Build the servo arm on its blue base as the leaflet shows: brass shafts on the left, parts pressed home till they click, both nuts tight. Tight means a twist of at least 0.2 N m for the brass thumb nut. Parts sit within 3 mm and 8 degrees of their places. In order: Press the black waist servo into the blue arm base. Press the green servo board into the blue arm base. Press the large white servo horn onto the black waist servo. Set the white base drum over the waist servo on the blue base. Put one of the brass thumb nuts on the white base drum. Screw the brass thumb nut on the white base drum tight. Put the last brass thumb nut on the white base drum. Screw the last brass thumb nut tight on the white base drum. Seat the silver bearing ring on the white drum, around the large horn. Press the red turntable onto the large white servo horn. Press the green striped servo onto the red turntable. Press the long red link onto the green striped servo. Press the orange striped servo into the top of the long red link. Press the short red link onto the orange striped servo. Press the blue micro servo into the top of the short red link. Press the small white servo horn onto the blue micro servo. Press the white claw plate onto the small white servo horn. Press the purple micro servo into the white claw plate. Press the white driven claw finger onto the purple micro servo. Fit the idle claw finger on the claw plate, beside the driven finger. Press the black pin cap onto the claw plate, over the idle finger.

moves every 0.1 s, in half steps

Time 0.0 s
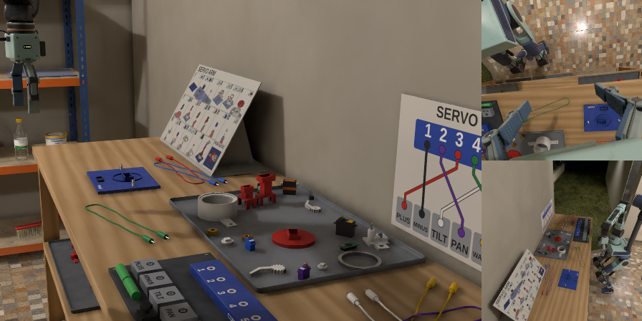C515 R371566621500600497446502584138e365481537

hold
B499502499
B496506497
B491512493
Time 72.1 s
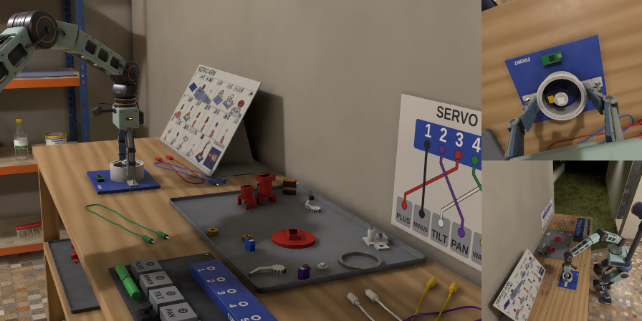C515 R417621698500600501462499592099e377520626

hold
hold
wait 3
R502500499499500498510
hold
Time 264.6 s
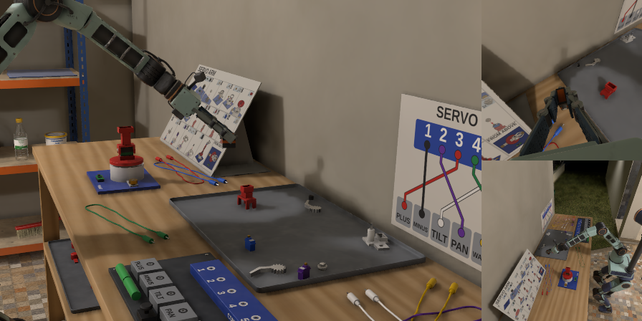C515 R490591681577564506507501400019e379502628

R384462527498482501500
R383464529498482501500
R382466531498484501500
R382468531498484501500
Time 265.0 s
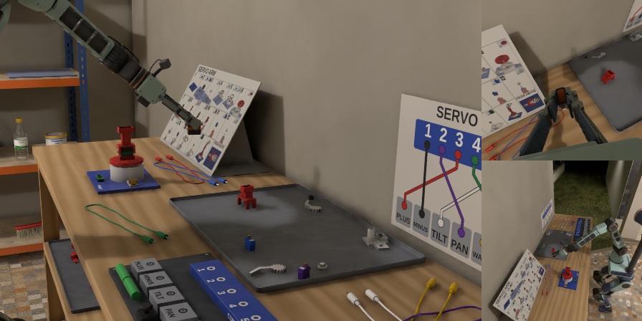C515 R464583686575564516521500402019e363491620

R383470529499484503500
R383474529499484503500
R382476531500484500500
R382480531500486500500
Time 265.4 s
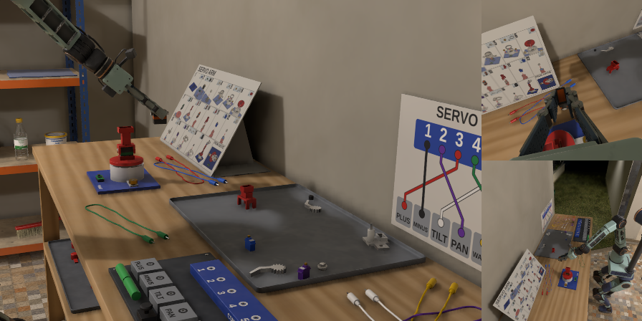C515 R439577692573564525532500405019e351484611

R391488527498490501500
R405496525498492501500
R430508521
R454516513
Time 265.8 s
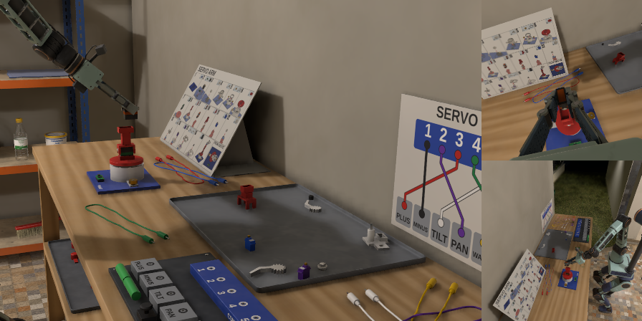C515 R419576696571564529538500407019e345482608

R478518507
R494516502
R498510501
hold
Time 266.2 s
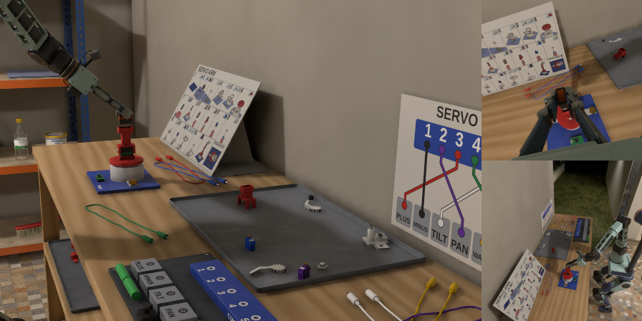C515 R416580697571564529538500407019e345483610

hold
hold
R500502500
R500506500
R500508500
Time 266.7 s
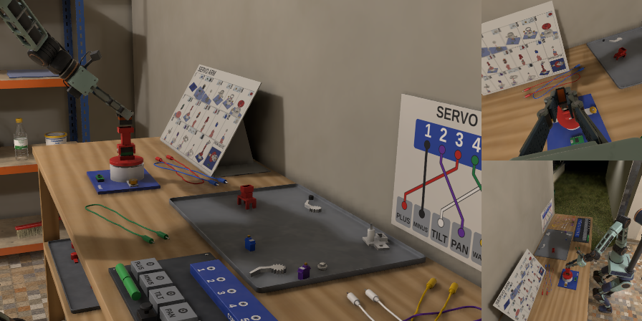C515 R416581697571564529538500407019e345483610

R500510500
R499510498
R500510500
R500508500
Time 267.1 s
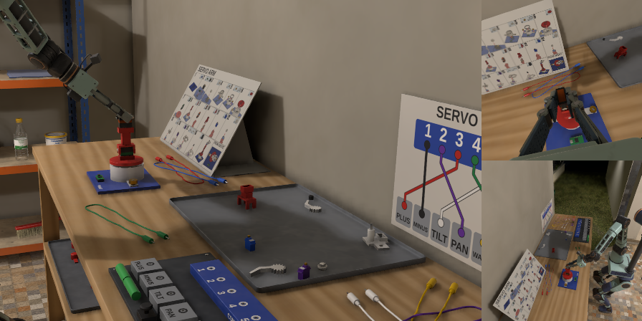C515 R416583697571564529538500407019e346483611

R500508500
R498508501
R500510500
R500508500
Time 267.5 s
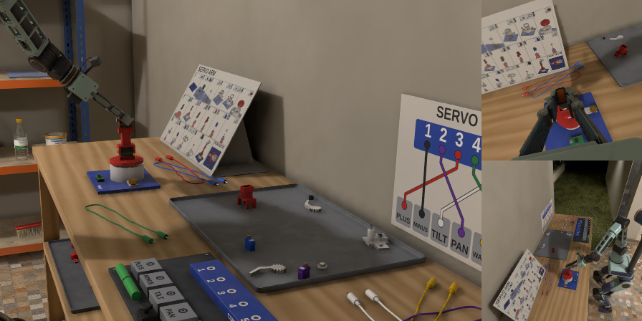C515 R416585697571564529538500407019e346484612

hold
hold
hold
R500508500
R501514502
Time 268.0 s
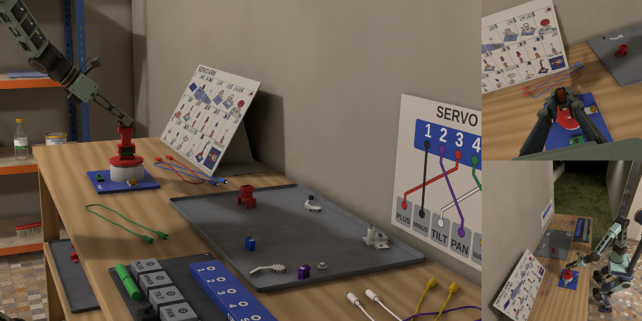C515 R416585697571564529538500407019e347484613

R501520502
R503524501
R503524501
R501522502
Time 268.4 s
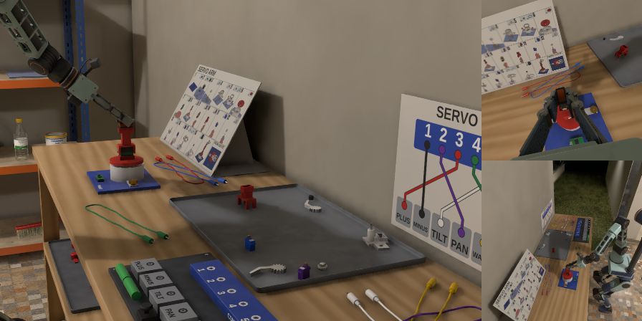C515 R416585697572563529538500407019e347484614

R500514500
R498506501
R497500499
R497494499
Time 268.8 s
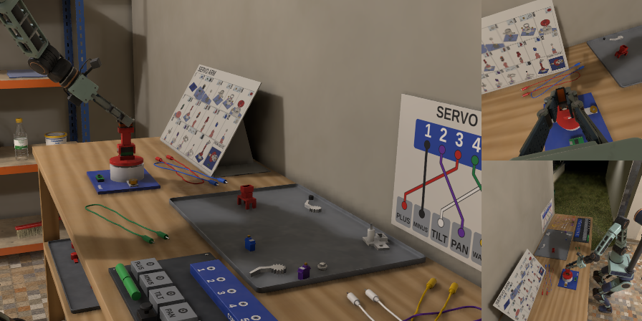C515 R416585697572563529538500407019e347484613

hold
hold
hold
R499498498500500500500
hold
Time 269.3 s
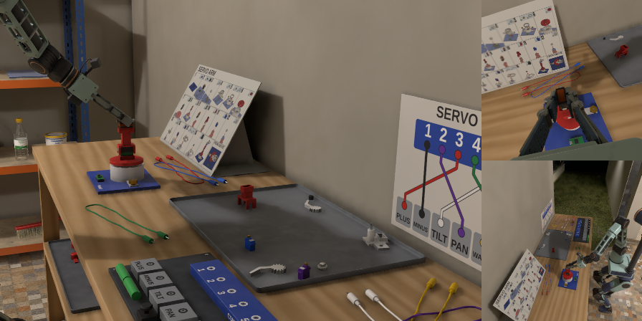C515 R416585697571564529538500407019e346484613

hold
hold
R500500500500500500500
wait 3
R500500500500500500510
hold
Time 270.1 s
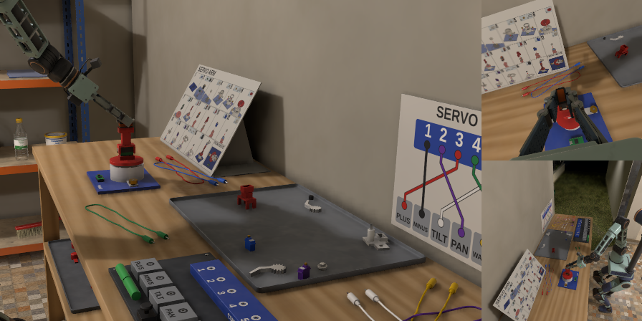C515 R416585697571564529538500408019e347484613

hold
hold
R499494498
R497474499
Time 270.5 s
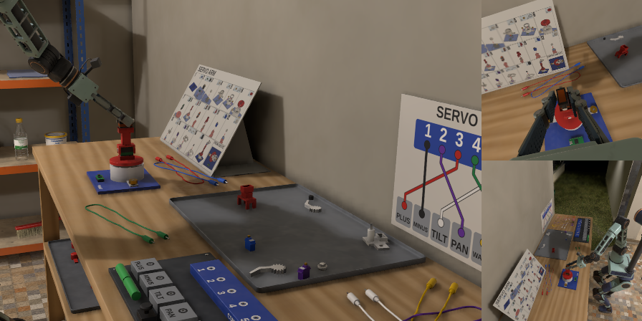C515 R416585697571564529538500408029e346484613

R505454497499502503500
R529454482499510506500
R555468467498522508500
R572488456496538512500
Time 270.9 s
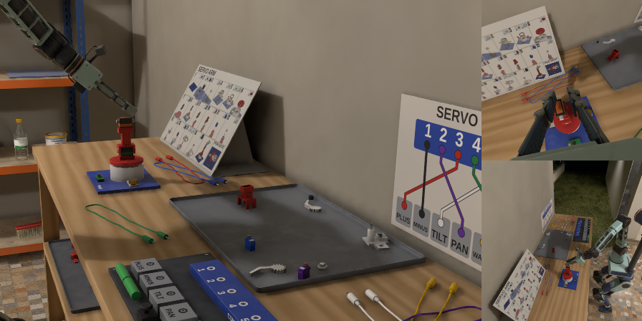C515 R422576693571566523531500405029e346483608

R576502451496554517500
R572510454499560520500
R567512457500560519503
R563514457503562519500
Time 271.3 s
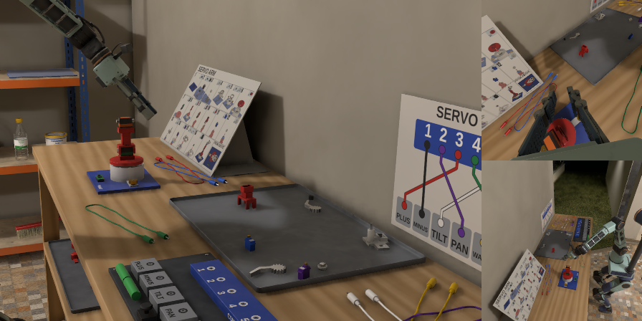C515 R437577683564577493489501401031e355487618

R558514461505562518500
R556514464506560517500
R554514465509560518500
R554514465511560517500
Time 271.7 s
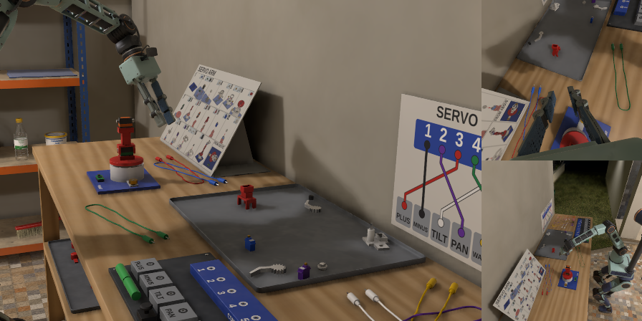C515 R449581675543586472445500416032e369497627

R552514467513560513503
R551514468515560512500
R549514469516558511500
R551516468518560510500
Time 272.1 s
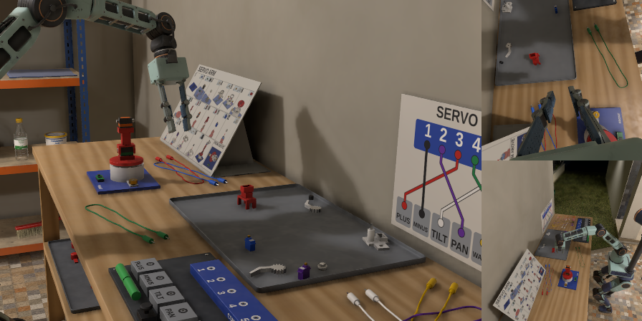C515 R461583668519593468414500449035e384508631

R552518469519560507500
R552518469519560504500
R550518470521560503500
R552516469522560500500
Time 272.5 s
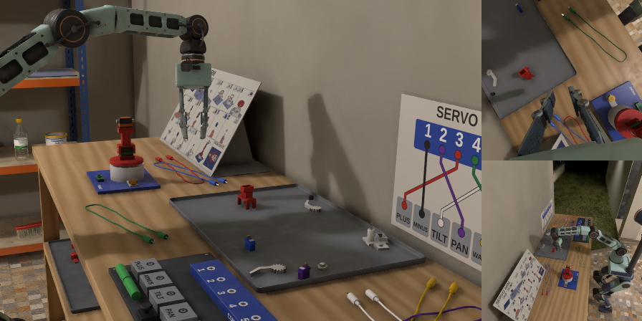C515 R472587662502597478400500493035e398520628

R552518469521558499500
R553520468518558495500
R556522469519560493500
R559522467520560490500
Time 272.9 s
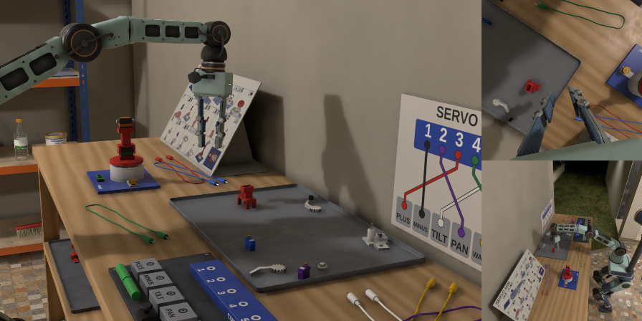C515 R483591655497600493407500537035e406527621

R563524465519560488500
R564528463517560486500
R566532462515558486500
R563534462512552485500
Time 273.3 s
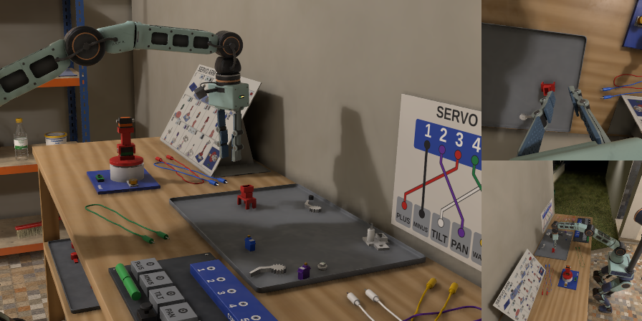C515 R497597647506600505433500574035e410528614

R558538465510544486500
R545536474506526491500
R528532484
R513526494499502498500
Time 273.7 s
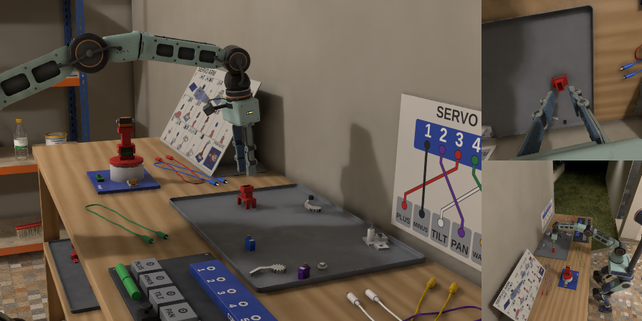C515 R507605641513599508450499586035e414533611

R502518499
hold
hold
hold
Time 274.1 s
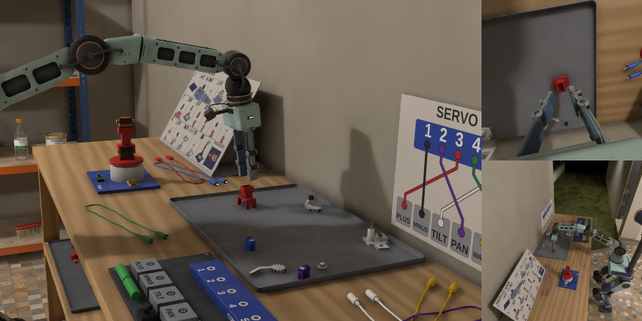C515 R507607641513599508450500587035e414533611

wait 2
R500504500
R500514500
R500526500
R500532500
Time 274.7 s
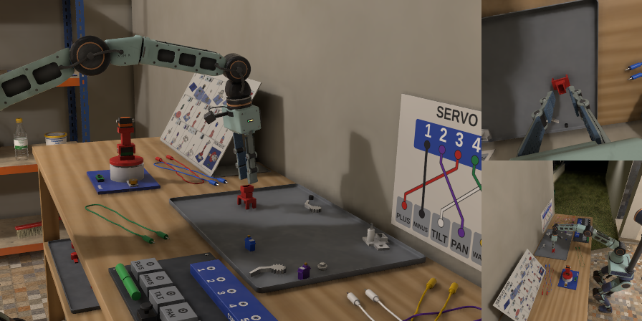C515 R507610641513599508450500587035e414533611

R500532500
R500524500
R500516500
R500508500
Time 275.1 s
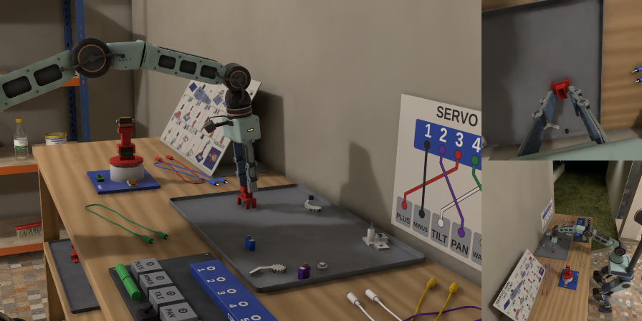C515 R507616641513599508450500587035e414535612

hold
R500500500500500500465
hold
hold
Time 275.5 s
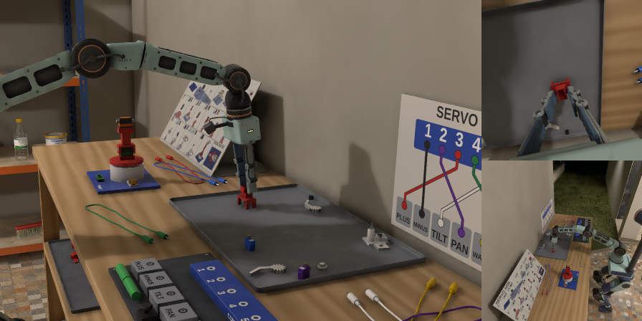C515 R507616641513599508450500587026e414535612

hold
hold
hold
hold
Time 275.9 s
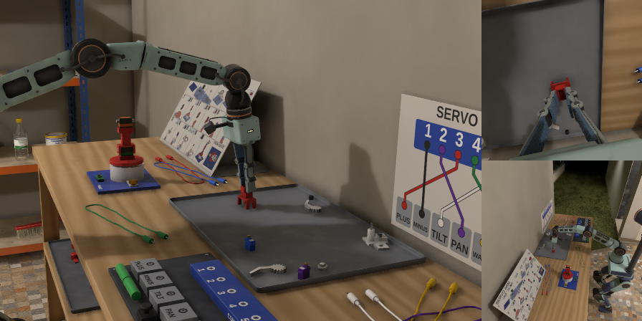C515 R507616641513599508450500587019e414535612

hold
R498478501
R493454504500498500500
R476436515500492500500
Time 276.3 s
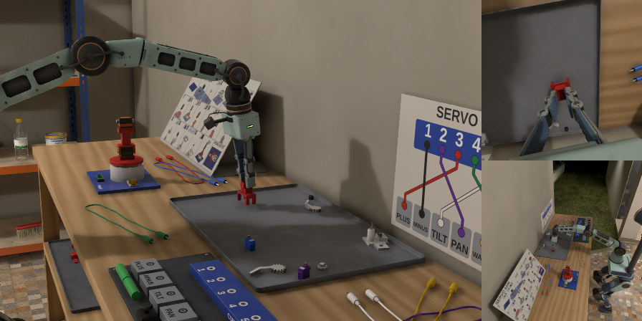C515 R507611641513599508450500586018e414533612

R456428528500484500500
R434424542500472500500
R420426549500464500500
R415432552498458501500
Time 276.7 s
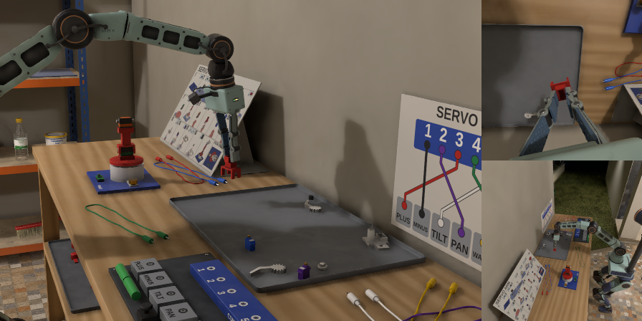C515 R494596649513599511434501575018e403516612

R410436555499454503500
R406440558499450503500
R405442559499448503500
R404446561501446502500
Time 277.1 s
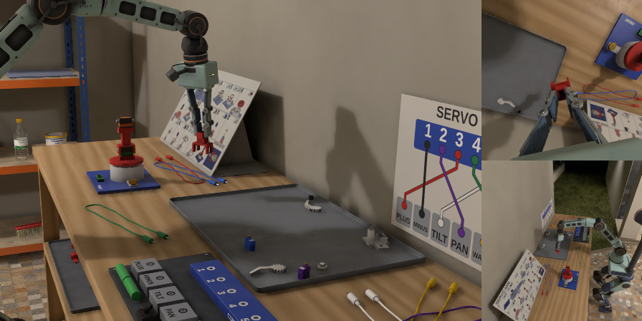C515 R474582661508599514412501547018e391503612

R402448563501446502500
R403452560499446503500
R401454561499446503500
R402456563499450503500
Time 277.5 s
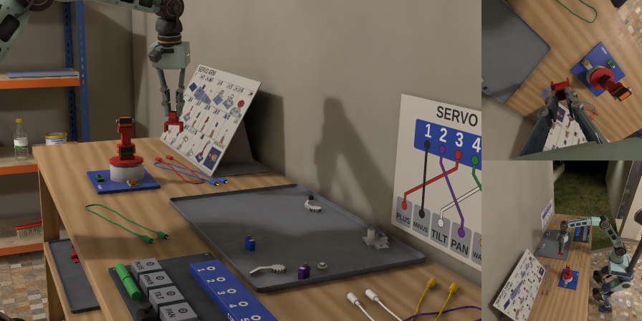C515 R453572675502599516400501508018e381496612

R400458562501452502500
R401464564501454502500
R400466562501458502500
R409476558498466501500
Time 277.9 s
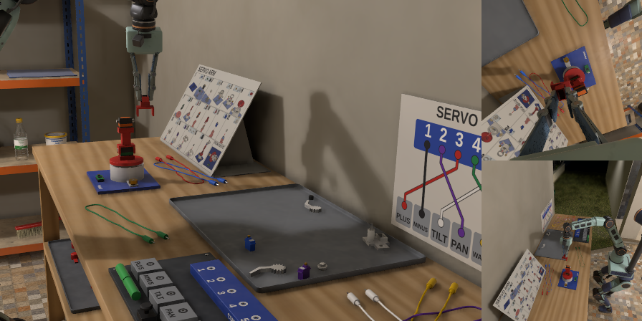C515 R431564688497599515403501474018e374492613

R418486550498474501500
R439502539501486502500
R461512525
R481516512501498502500
